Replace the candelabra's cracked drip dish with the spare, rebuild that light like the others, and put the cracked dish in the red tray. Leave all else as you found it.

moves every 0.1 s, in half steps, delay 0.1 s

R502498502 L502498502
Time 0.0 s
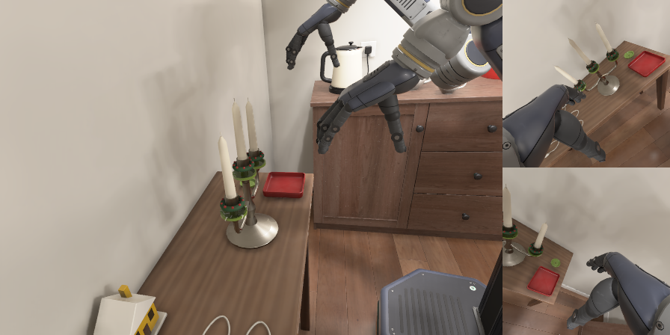C527 R541534453500600500407500536096t515488623i521606624m504606625r487607622l472604602e615536421 L544552366500600500593500464096t515512623i521394624m504394625r487393622l472396602e612560336

hold
R501492504499500504500
R495482507497500508500e491500509
R489470512497502510500e482500519
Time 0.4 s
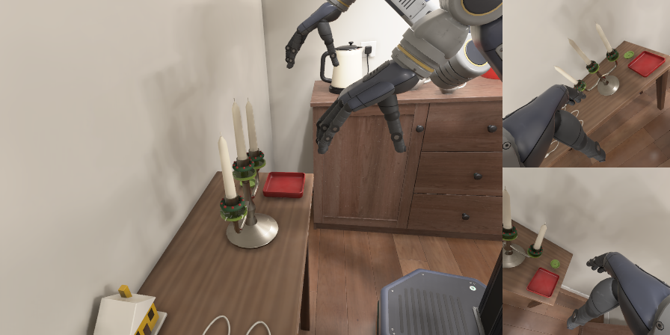C527 R540532453498600499407499536096t515488623i521606624m504606625r487607622l472604602e614536421 L544552366500600500593500464096t515512623i521394624m504394625r487393622l472396602e612560336

R484460516496502515500e475498524
R480450519496500519500e472498528
R479438523497500523500e469496537
R479428525496500527500e466496545
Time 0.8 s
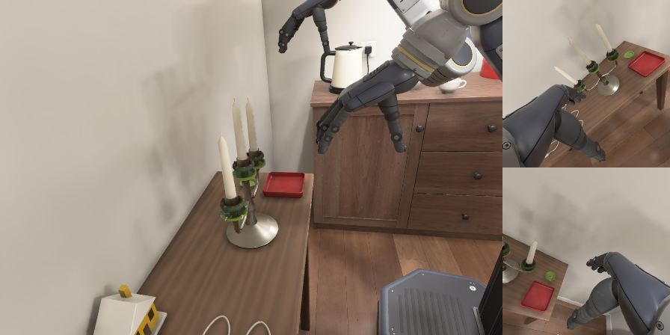C527 R535523457486599497408488537096t515488623i521606624m504606625r487607622l472604602e609535426 L544552366500600500593500464096t515512623i521394624m504394625r487393622l472396602e612560336

R481420527496498531500e463496553
R483416526498498531500e462496562
R487414526500496530500e463494570
R493416523502494530500e466494577
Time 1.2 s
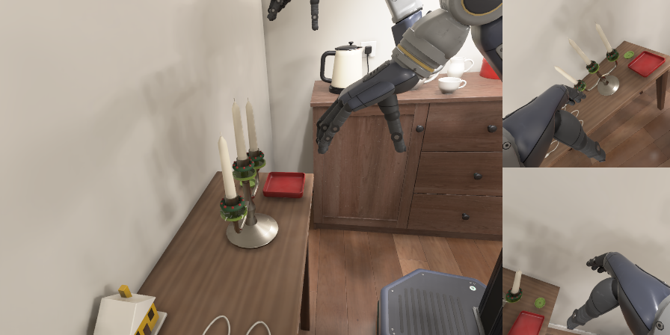C527 R529505462465594495412469536096t515488623i521606624m504606625r487607622l472604602e601534437 L544552366500600500593500464096t515512623i521394624m504394625r487393622l472396602e612560336

R499420520504492528500e469494585
R504428518505490524500e474490592
R508442513507490519500e481490597
R512456511508488513500e490490602
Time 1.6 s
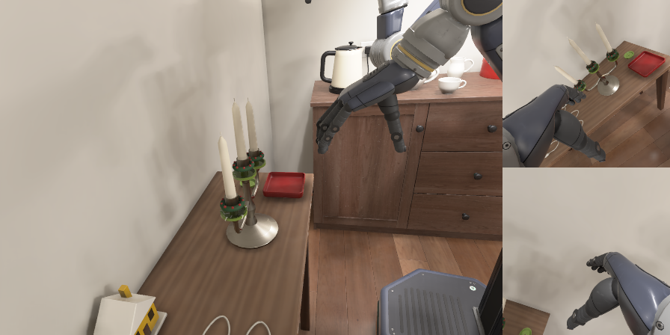C527 R528488466448585496418451529096t515488623i521606624m504606625r487607622l472604602e594532456 L544552366500600500593500464096t515512623i521394624m504394625r487393622l472396602e612560336

R515470508509488509500e498486605
R517488508510488503500e506486606
R517506510509488495500e514484605
R520522511509490491500e526484603
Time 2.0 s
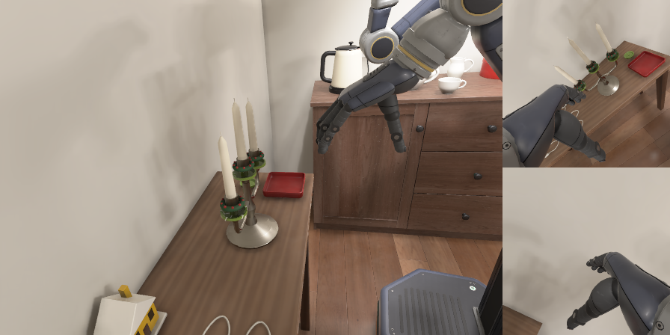C527 R530483468445583498418446518096t515488623i521606624m504606625r487607622l472604602e592529479 L544552366500600500593500464096t515512623i521394624m504394625r487393622l472396602e612560336

R522538515508492485500e536486598
R527552519505494479500e541486591
R529560522505496475500e544482585
R534568526504498473500e549484578
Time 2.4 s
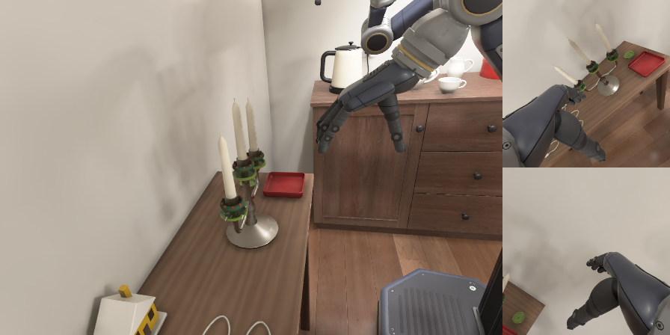C527 R535493471456590500411456510096t515488623i521606624m504606625r487607622l472604602e599526501 L544552366500600500593500464096t515512623i521394624m504394625r487393622l472396602e612560336

R536570529502500471500e552486570
R539570531500502470500e552486559
R541566531498504472500e551486552
R542560529498504474500e548488544
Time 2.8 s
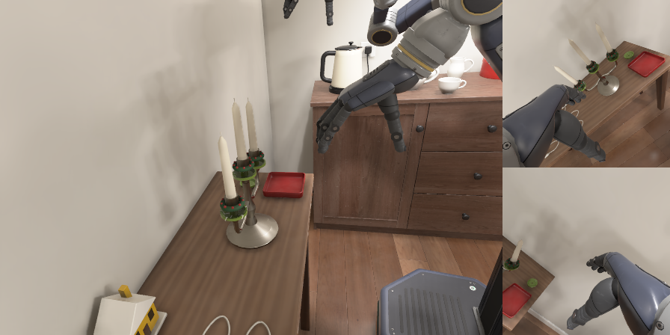C527 R544509478477597502403477511096t515488623i521606624m504606625r487607622l472604602e610523517 L544552366500600500593500464096t515512623i521394624m504394625r487393622l472396602e612560336

R540552525497506476500e541488535
R537544521497506478500e536490529
R531536518498504482500e532490524
R524528513498504486500e522494515
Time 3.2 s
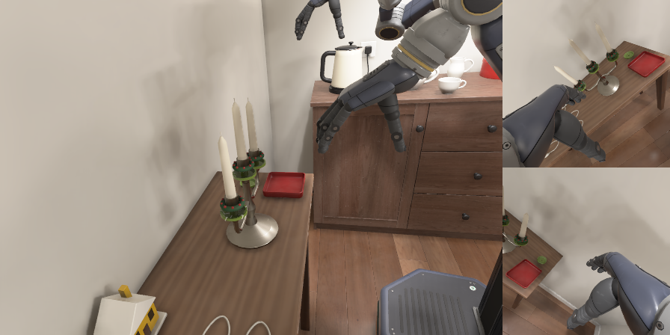C527 R553521483494600501401494515096t515488623i521606624m504606625r487607622l472604602e620520525 L544552366500600500593500464096t515512623i521394624m504394625r487393622l472396602e612560336

R517516508499504490500e514498510
R511508505e507498505
R504500501
hold
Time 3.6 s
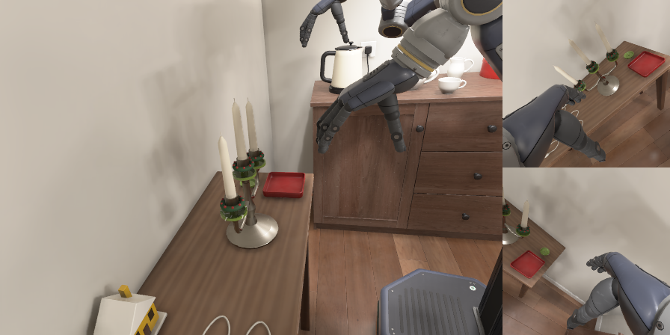C527 R556525485500600500401500517096t515488623i521606624m504606625r487607622l472604602e624519528 L544552366500600500593500464096t515512623i521394624m504394625r487393622l472396602e612560336

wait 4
R504498499
hold
hold
hold
B506497508
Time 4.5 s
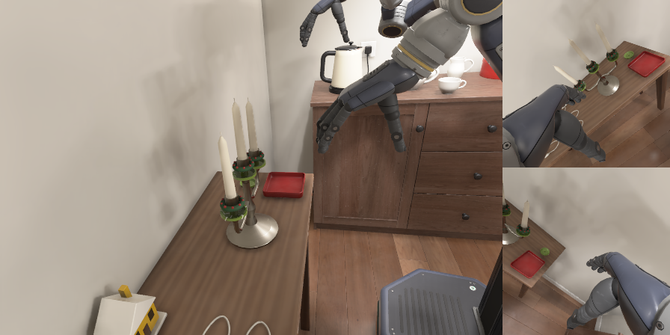C527 R556524485500600500401500517096t515488623i521606624m504606625r487607622l472604602e624519528 L544552366500600500593500464096t515512623i521394624m504394625r487393622l472396602e612560336

B517493523
B530488540
B540484553
B546481561
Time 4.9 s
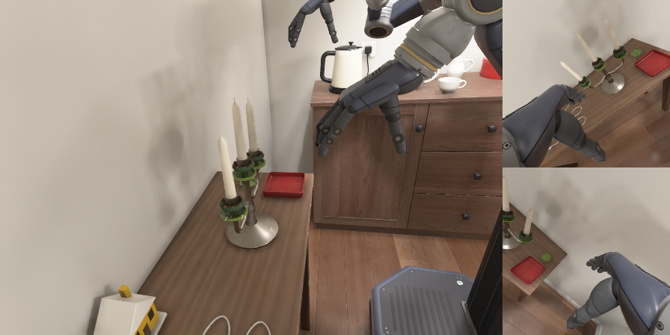C527 R543523482500600501400499508096t515488623i521606624m504606625r487607622l472604602e610519530 L543552363500600500596500472096t515512623i521394624m504394625r487393622l472396602e611560338

B548481563
B546482561
R508496495 B541485554
B531488543
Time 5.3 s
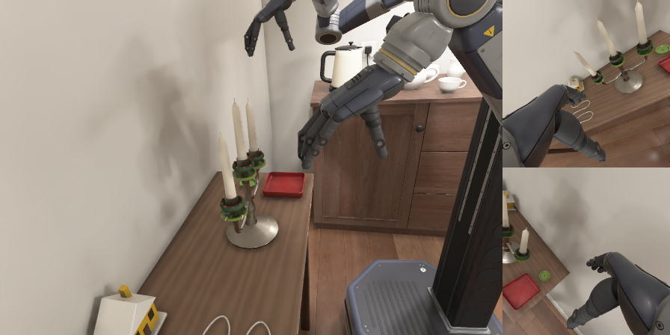C527 R513525475500600500401500489096t515488623i521606624m504606625r487607622l472604602e571519534 L534552358501600500600499491096t515512623i521394624m504394625r487393622l472396602e609560345

B519492527
hold
hold
hold
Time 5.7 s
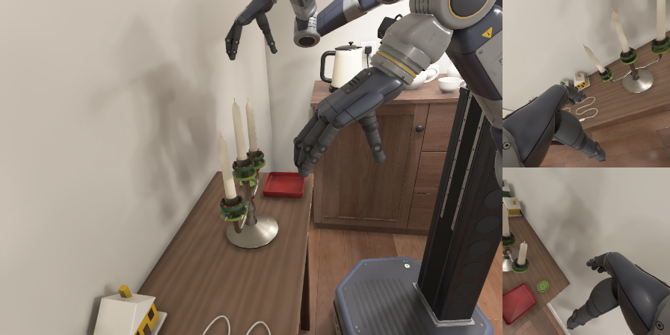C527 R503524470500600500402500482096t515488623i521606624m504606625r487607622l472604602e553519533 L533552354500600500600500498096t515512623i521394624m504394625r487393622l472396602e608560349

hold
hold
hold
hold
